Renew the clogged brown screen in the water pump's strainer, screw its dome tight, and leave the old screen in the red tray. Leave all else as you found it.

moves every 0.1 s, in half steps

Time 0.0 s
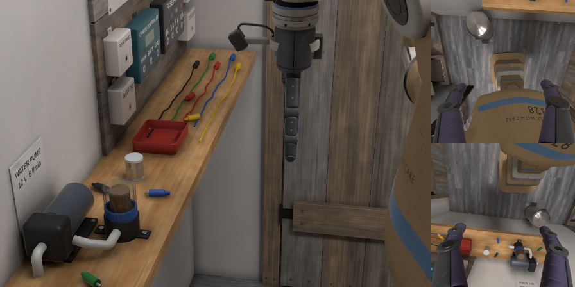C526 R527603537500600500488500401126t500426646i500574647e574542568 L523605475500600500512500599126t500575646i500426647e552543425

R502498498 L502498498
B503501501
B511503503
R500498498 B522505506
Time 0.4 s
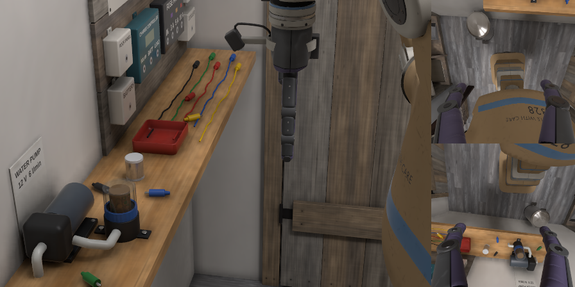C526 R525603537500600500489500401126t500426646i500574647e571542567 L521605474500600500511500599126t500575646i500426647e551543425

B531507508
L495500497 B536509510
B539510511
B539510511
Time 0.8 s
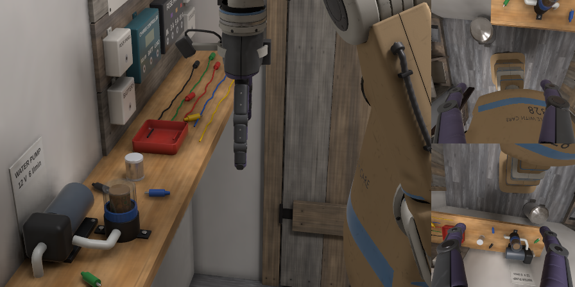C526 R508603533500600500491500400126t500426646i500574647e554542565 L506605470501600500509500600126t500575646i500426647e537543422

B535509509
B527506507
B517504505
hold
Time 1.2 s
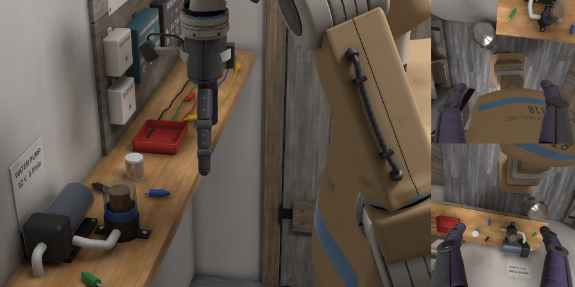C526 R495603529500600500494500400126t500426646i500574647e541542563 L494605467501600500506500600126t500575646i500426647e527543419

hold
hold
hold
hold
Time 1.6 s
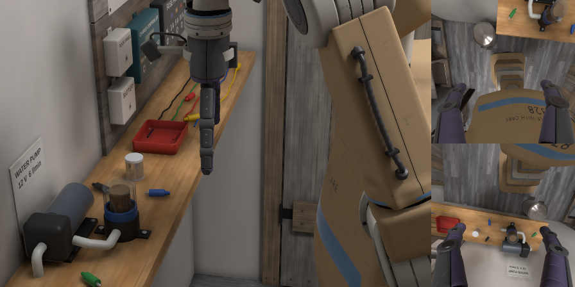C526 R496603530500600500494500400126t500426646i500574647e540542562 L495605467500600500506500600126t500575646i500426647e527543419

hold
hold
hold
hold
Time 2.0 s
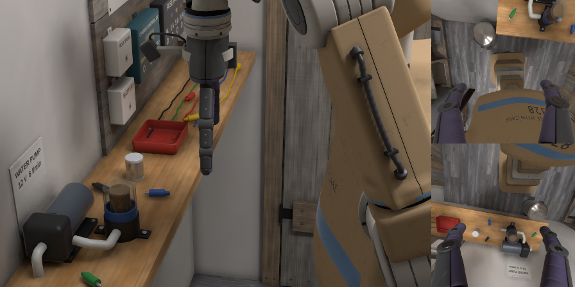C526 R496603530500600500494500400126t500426646i500574647e540542562 L495605467500600500506500600126t500575646i500426647e527543419

hold
R489512494t500503500i500497500
R471526490t500512500i500488500e479506496
R452546486e463512490
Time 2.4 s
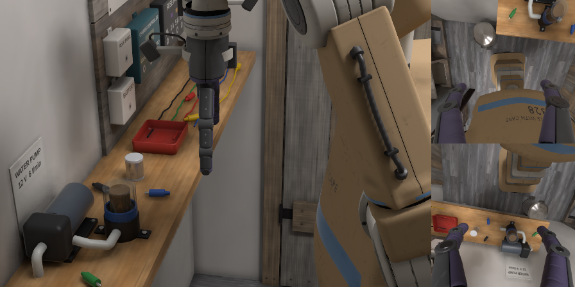C526 R491607528500600500494500400116t500433647i500566647e538543562 L495605467500600500506500600126t500575646i500426647e527543419

R437560481t500510499i500489499e442522488
R426572477t500507499i500490499
R422574478t500506500i500496500
R428568481498508502500t500505500i500495500
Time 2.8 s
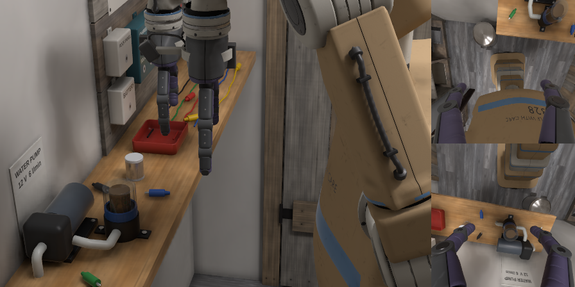C526 R475622524501600500493500400097t500443646i500556647e524549558 L495605467500600500506500600126t500575646i500426647e527543419

R439560483498522502500t500498501i500493501
R454546485500556502500t500509502i500476500e453534480
R467534489501588504500t500502500i500499500e462530486
R472528492501606504500t500506500i500495500e463532490
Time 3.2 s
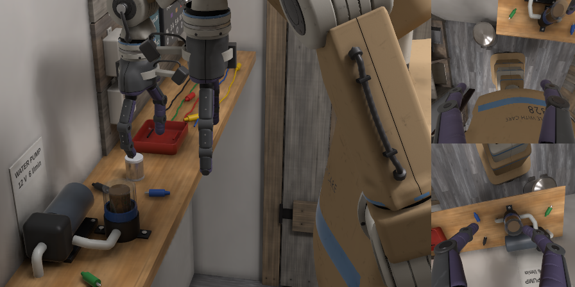C526 R466632521500600500448501414080t500448647i500544647e513556554 L495605467500600500506500600126t500575646i500426647e527543419

R474526493500608502500t500498499i500511500e469528488
R474526493500608500500i500507499e472528486
R476526493500606502500e476526485
R476526491500608502500e474528485
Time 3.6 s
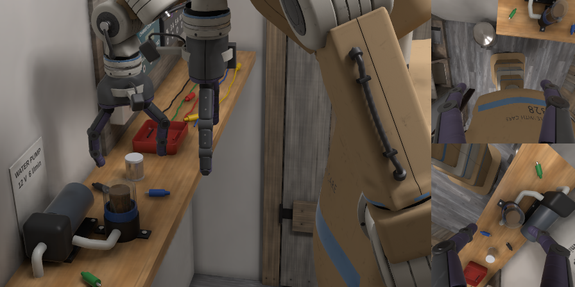C526 R460638520501600500405501468089t500446646i500552647e507562551 L495605467500600500506500600126t500575646i500426647e527543419

R476524491500604502500e472534486
R478526492500586500500e472536486
R482526494500564500500
R491514496500536502500
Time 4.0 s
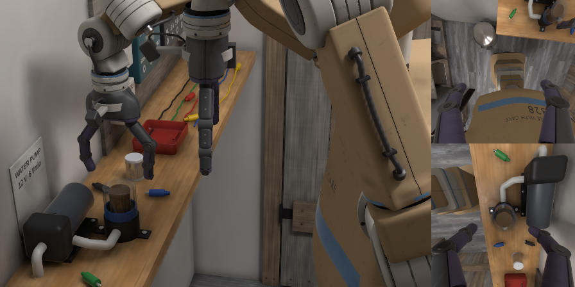C526 R455644518501600500406501534090t500446646i500553646e502568548 L495605467500600500506500600126t500575646i500426647e527543419

hold
hold
hold
R502498500
R502498500500500500500
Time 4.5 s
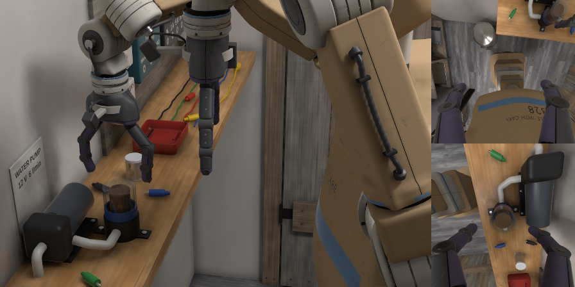C526 R455644518500600500407500536090t500446646i500553646e501569548 L495605467500600500506500600126t500575646i500426647e527543419

R502504500t500513499i500487500
R502514498
R502528498t500511500i500487500
R503542497i500488500
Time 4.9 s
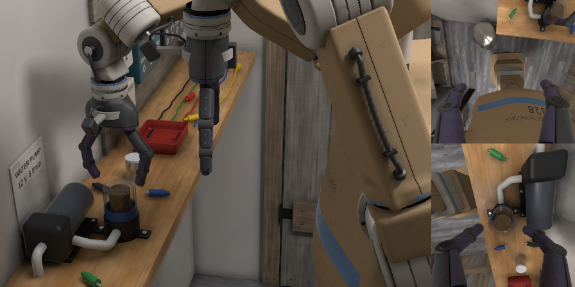C526 R454648518500600500407500536066t500458646i500541646e500571548 L495605467500600500506500600126t500575646i500426647e527543419

R504542499t500502500i500488500e477540515
R502534500t500503500i500490500e480538512
R502522500t500511500i500501500e487526507
R504508499t500502500i500497500
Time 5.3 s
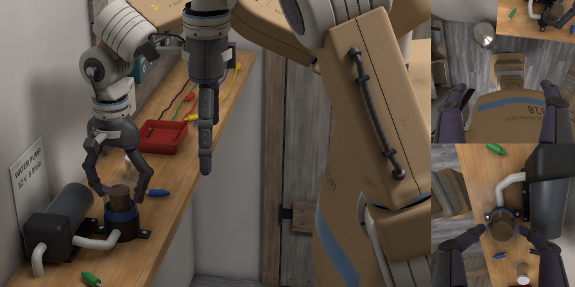C526 R454655518500600500407500536054t500463646i500533647e496577551 L495605467500600500506500600126t500575646i500426647e527543419

Rt500505499i500488498
Rt500510498i500476494
Rt500515496i500472491
Ri500474492
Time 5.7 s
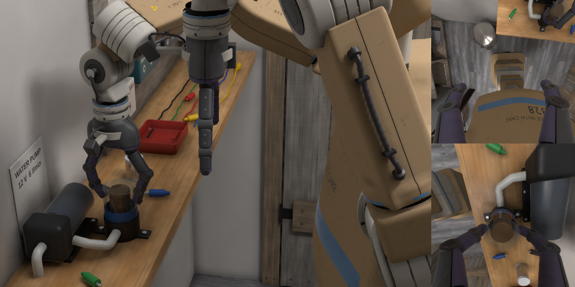C526 R454656518500600500407500536050t500464646i500531646e496578551 L495605467500600500506500600126t500575646i500426647e527543419

Rt500518496i500472491
hold
hold
R504498499500488500500
R504498499500470500500e507488492
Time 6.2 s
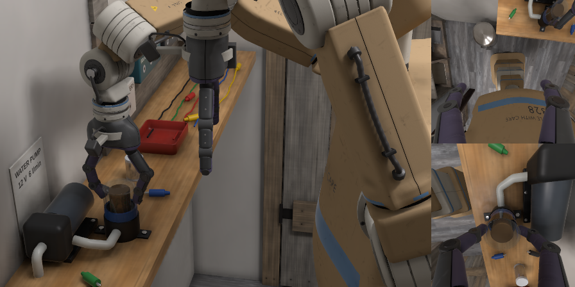C526 R454656518500600500405500531050t500465646i500531646e496577551 L495605467500600500506500600126t500575646i500426647e527543419

R504496499500434500500
R504496499500400500500
R504496499500382500500
R504496499500380500500
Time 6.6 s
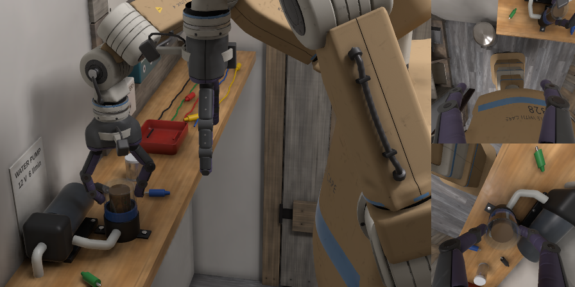C526 R454656518500600500408500461050t500465646i500531646e499574550 L495605467500600500506500600126t500575646i500426647e527543419

R504498501500380500500
R504498501500380500500
R502496502500380500500
R502496502500380500500
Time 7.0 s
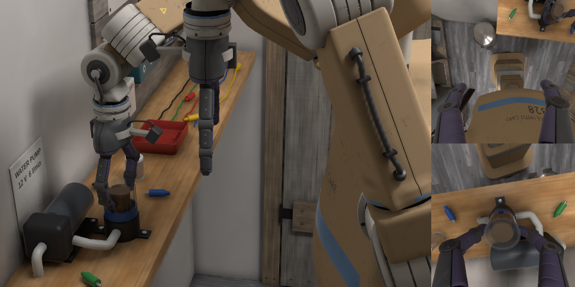C526 R454656518500600500471500404050t500465646i500531646e501570548 L495605467500600500506500600126t500575646i500426647e527543419

R503498503500382500500e500500498
R503496503500380500500e496506501
R500496502500380500500
R500498502500380500500e499502496
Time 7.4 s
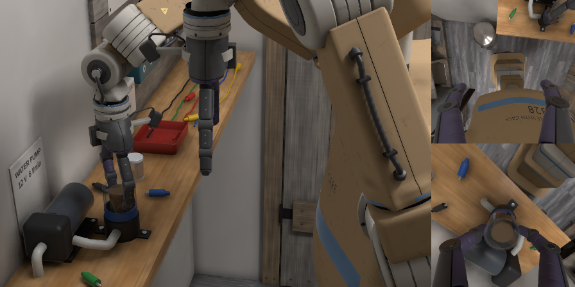C526 R455656518501600500546500411050t500465646i500532646e501569548 L495605467500600500506500600126t500575646i500426647e527543419

R500496502500382502500e496506501
R500496502498380502500
R500498502500382500500e498504498
R498496500500382500500
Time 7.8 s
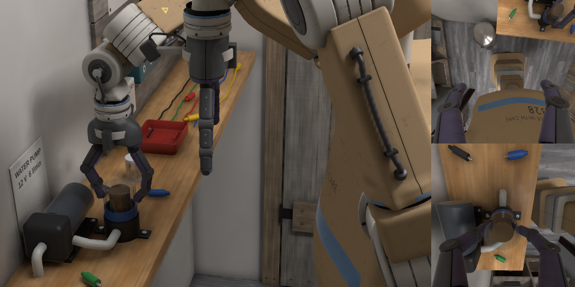C526 R455656518501600500599499489050t500465646i500532646e501569548 L495605467500600500506500600126t500575646i500426647e527543419

R498496500500382502500e497504497
R500496500500382502500e498506498
R500494500500382500500
R500494500500380500500e499500496
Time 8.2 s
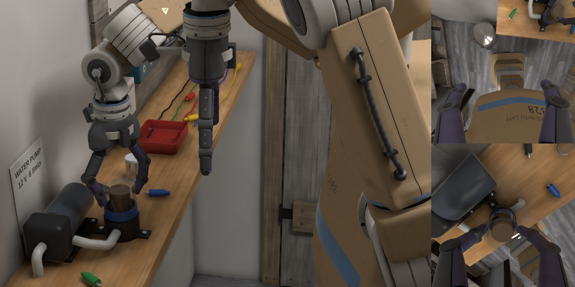C526 R455655518501600500573499568050t500465646i500532646e502569548 L495605467500600500506500600126t500575646i500426647e527543419

R500494498498382502500e496504501
R500494498498380500500e496504501
R500492498500380500500e499502496
R502492498500380502500e501500496
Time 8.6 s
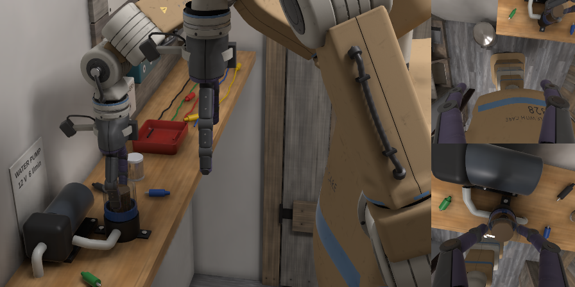C526 R454655518501600500495500600050t500465646i500532646e501569548 L495605467500600500506500600126t500575646i500426647e527543419

R502492498500382502500e502500498
R502492498500378500500
R502492498500382500500
R502492498498384500500
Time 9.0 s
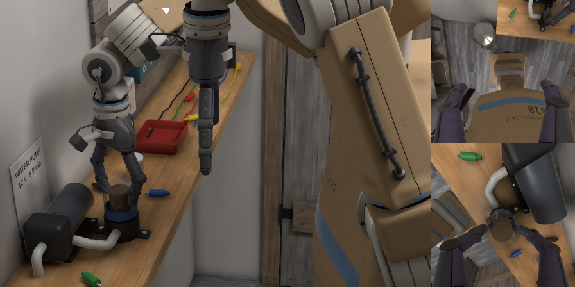C526 R454655518500600500420500559050t500465646i500532646e503567547 L495605467500600500506500600126t500575646i500426647e527543419

R504492499498406500500
R504494499500434500500
R504494499500466500500
R504492499500488500500
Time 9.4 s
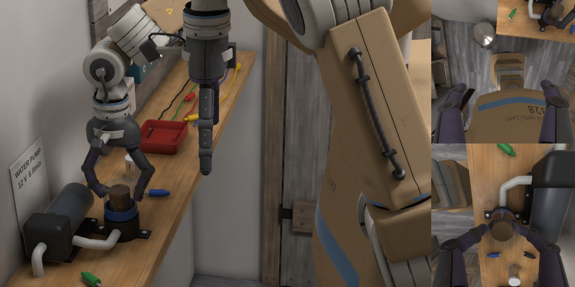C526 R454655518500600500402500522050t500465646i500532646e505564544 L495605467500600500506500600126t500575646i500426647e527543419

hold
hold
R504496499t500513497i500478494
R504498499500502500500t500504500i500492499
R504498499500504500500t500499500i500501500
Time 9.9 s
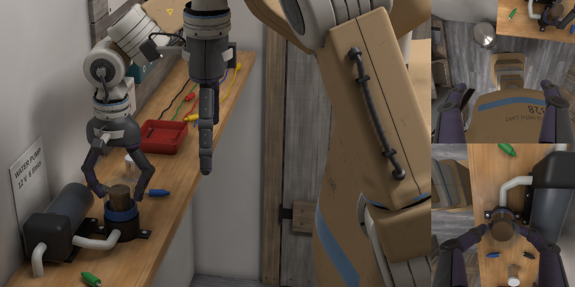C526 R454655518500600500402500522051t500465646i500532647e505564544 L495605467500600500506500600126t500575646i500426647e527543419

R504498499500508500500t500497500i500503500
R502500500500522500500t500495500i500504500
R502500500500542500500t500494500i500507500
R502498500500572500500t500497500
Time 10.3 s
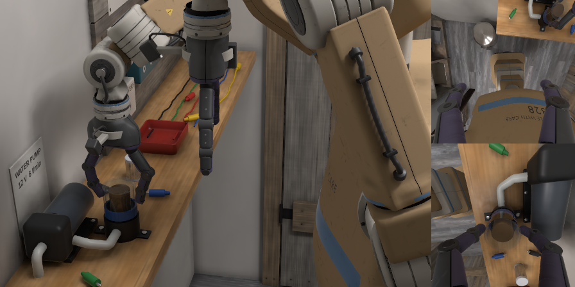C526 R454655518500600500408500538060t500460646i500537647e505565545 L495605467500600500506500600126t500575646i500426647e527543419

R502496500500598500500i500504500
R502498500500612500500t500501500i500501500
R502498500500612500500
R504498499500612500500
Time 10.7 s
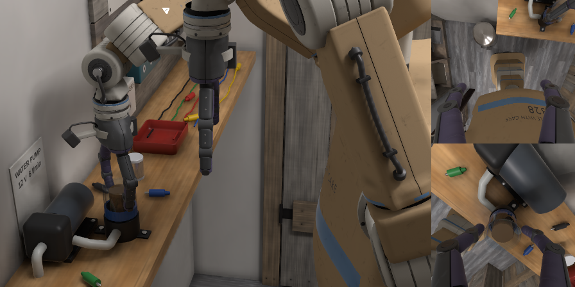C526 R454655518500600500460500591065t500459646i500540647e502568548 L495605467500600500506500600126t500575646i500426647e527543419

R504496499502614500500
R502498500502614500500
R502498500500614500500
R502498500500614500500
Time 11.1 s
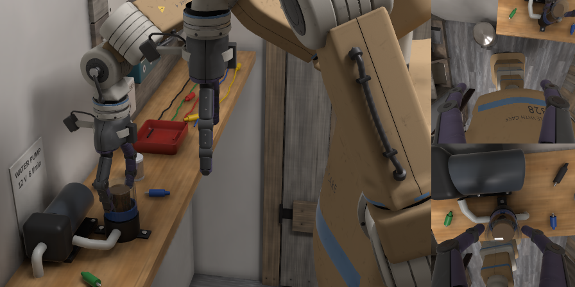C526 R454655518500600500542500591065t500459646i500540647e499572550 L495605467500600500506500600126t500575646i500426647e527543419

R504498499500610500500
R504498499502610500500e497506495
R504498499502612500500e500498492
R504496499500616500500e499500494
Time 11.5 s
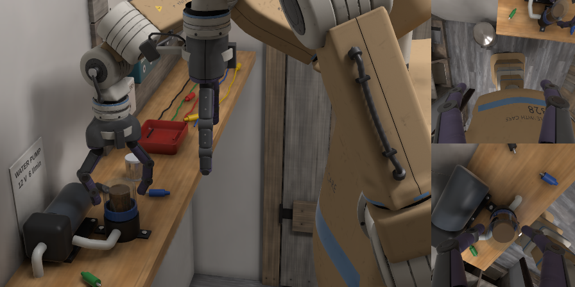C526 R454655518500600500595500531065t500459646i500540647e498574550 L495605467500600500506500600126t500575646i500426647e527543419

R502496500500612500500e499504496
R502498500500612500500e499502494
R504498499500614500500
R504498499500614500500e497504497
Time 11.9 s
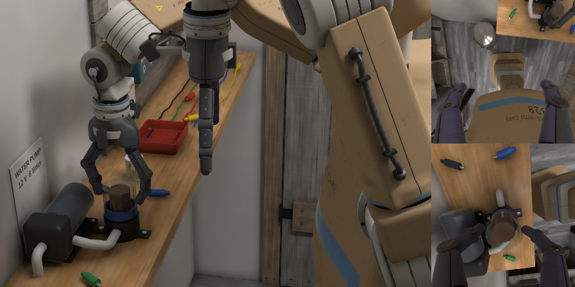C526 R454655518500600500587500450065t500459646i500540647e498574551 L495605467500600500506500600126t500575646i500426647e527543419

R502498500500612500500e501498494
R502496500500614500500e501498494
R504496499500616500500e499502496
R504498499500614500500e497504497
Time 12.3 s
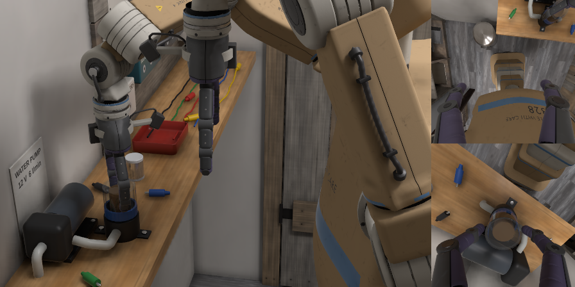C526 R454655518500600500522500402065t500459646i500540647e498574550 L495605467500600500506500600126t500575646i500426647e527543419

R502498500500614500500e499500494
R502498500500612500500e499500494
R504498499500614500500
R504498499500616500500e498506498
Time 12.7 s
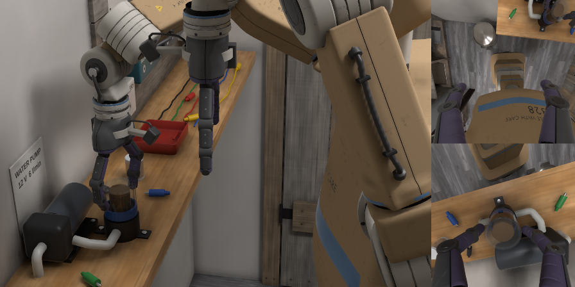C526 R454655518500600500442500418065t500459646i500540647e498574550 L495605467500600500506500600126t500575646i500426647e527543419

R502498500500614500500e501500496
R502496500500612500500
R502496500500608500500e496506499
R504498501500594500500
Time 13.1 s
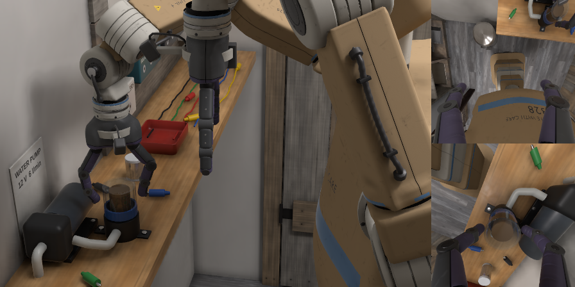C526 R454655518500600500401500487065t500459646i500540647e498575550 L495605467500600500506500600126t500575646i500426647e527543419

R504498499500570500500e498504498
R502498500500540500500
R502496500
hold
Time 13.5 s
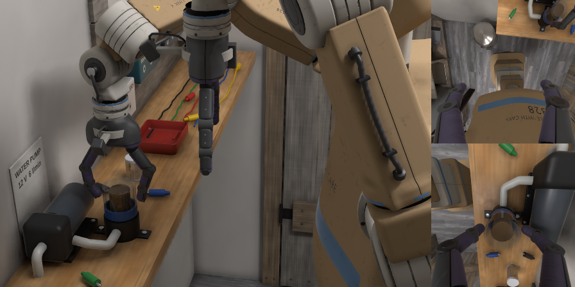C526 R454655518500600500402500520065t500459646i500540647e498575550 L495605467500600500506500600126t500575646i500426647e527543419

hold
hold
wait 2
R506496499
hold
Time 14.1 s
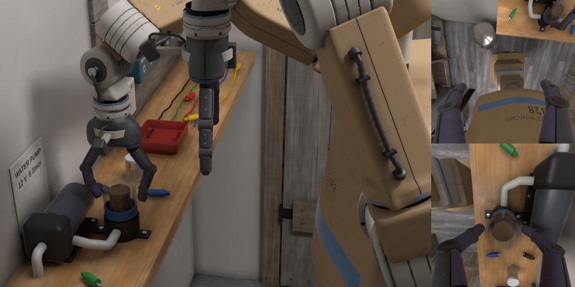C526 R455655518500600500402500520065t500459646i500540647e498575551 L495605467500600500506500600126t500575646i500426647e527543419

hold
hold
R502498500500504500500t500512500i500488500
R502498500500506500500
Rt500501500i500498500
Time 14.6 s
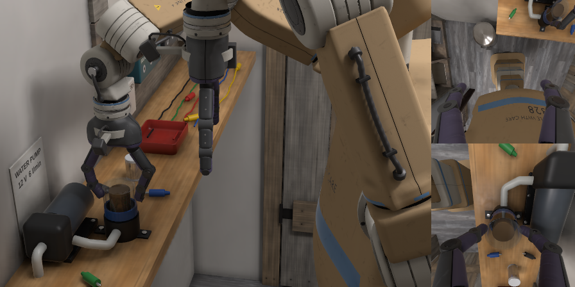C526 R455655518501600500402501522052t500466646i500535647e498575551 L495605467500600500506500600126t500575646i500426647e527543419

R502496500500500502500t500504499i500492498
R502498500500490502500t500512497i500482495
R504498499500472500500t500519495i500473492
R504496499500436500500i500475493
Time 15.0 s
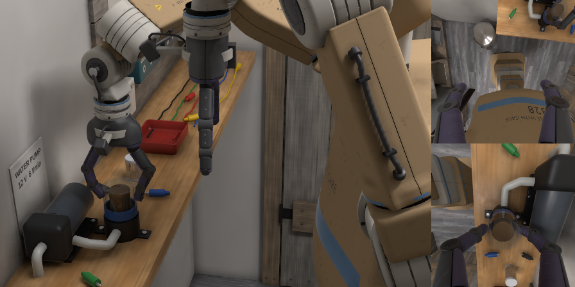C526 R455655518500600500401500514051t500466646i500533646e498575551 L495605467500600500506500600126t500575646i500426647e527543419

R504496499500404500500t500519495i500473492
R502496500500388500500e512480487
R502496500500384500500
R504496499500384500500
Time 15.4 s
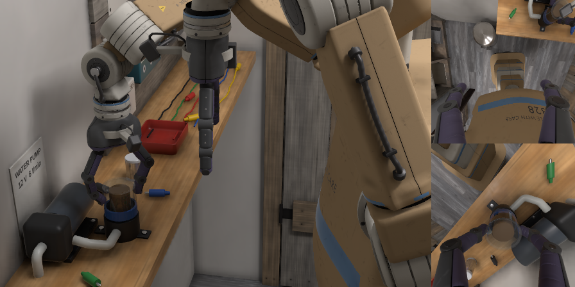C526 R455655518500600500419500441050t500467646i500533646e500571549 L495605467500600500506500600126t500575646i500426647e527543419

R502496500500382500500
R502496500500382500500e503496493
R504496499500386500500e498504498
R504496499500384500500
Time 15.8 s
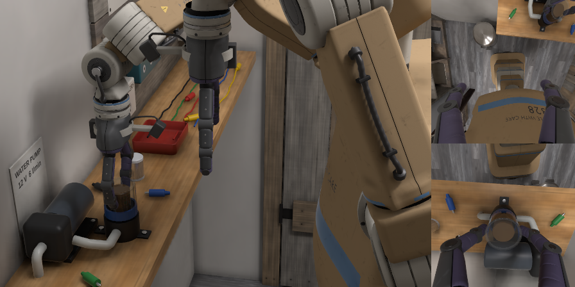C526 R455655518500600500492500400050t500467646i500533646e501569549 L495605467500600500506500600126t500575646i500426647e527543419

R504496499500384500500e499502496
R504496499500384500500e498506498
R504496499500382500500e498504498
R504496499500384500500e499502496
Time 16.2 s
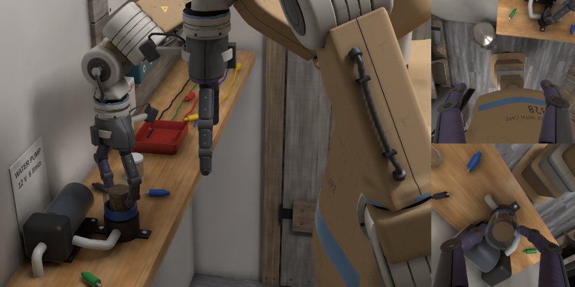C526 R455655518500600500570500428050t500467646i500533646e501569548 L495605467500600500506500600126t500575646i500426647e527543419

R504496499500384500500e497502497
R504496499500386500500
R504496499500382500500e499502496
R504494499500384500500e496508499
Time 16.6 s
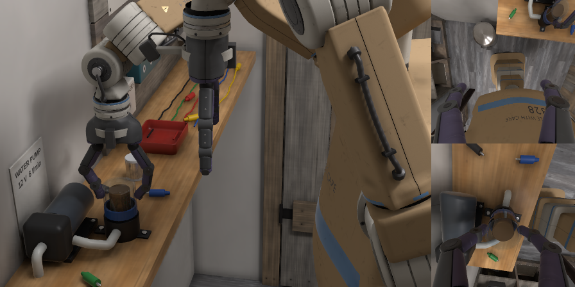C526 R455655518500600500600500506050t500467646i500533646e502568548 L495605467500600500506500600126t500575646i500426647e527543419

R504494499500386500500
R504494499500384500500e501500496
R504494499500384500500e498504498
R502492500500384500500e498504500
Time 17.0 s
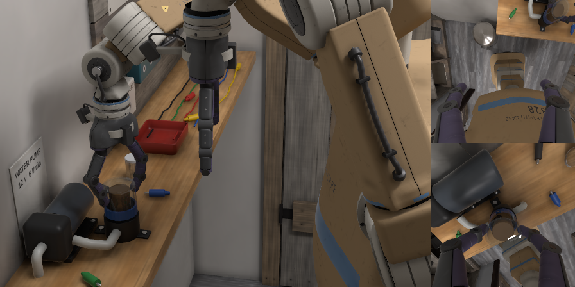C526 R455655518500600500561500579050t500467646i500533646e502569548 L495605467500600500506500600126t500575646i500426647e527543419

R504492499500384500500e500500498
R504492499500382500500e500502498
R502492500500382500500e501500496
R502492500500382500500e501500496
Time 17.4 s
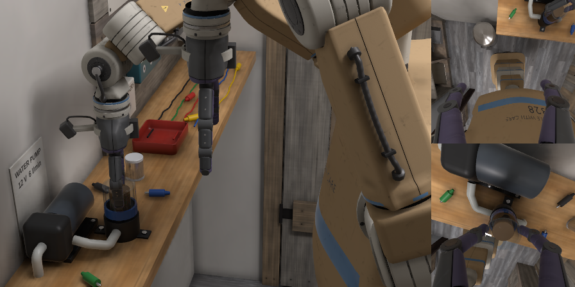C526 R455655518500600500481500598050t500467646i500533646e502568548 L495605467500600500506500600126t500575646i500426647e527543419

R504492499500382500500
R504492499500384500500
R502492500500390500500
R502492500500408500500
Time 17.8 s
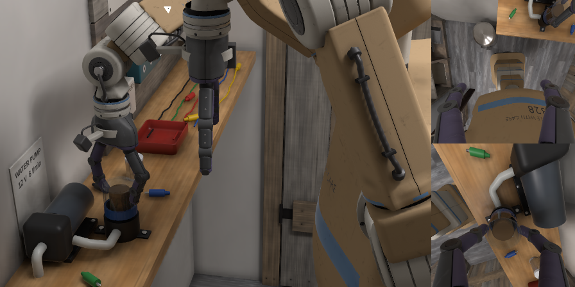C526 R455654518500600500414500550050t500467646i500533646e504566546 L495605467500600500506500600126t500575646i500426647e527543419

R502492500498436500500
R502492500498466500500
hold
hold
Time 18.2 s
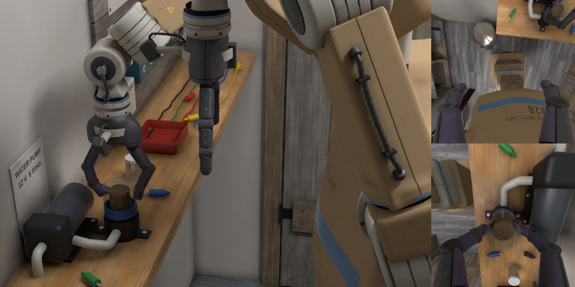C526 R455654518500600500402500522050t500467646i500533646e506564544 L495605467500600500506500600126t500575646i500426647e527543419

hold
R504494499t500510498i500486497
R504498499t500501500i500500501
R502498500500502500500t500498500i500502500
R502498500500508500500t500496500i500504500
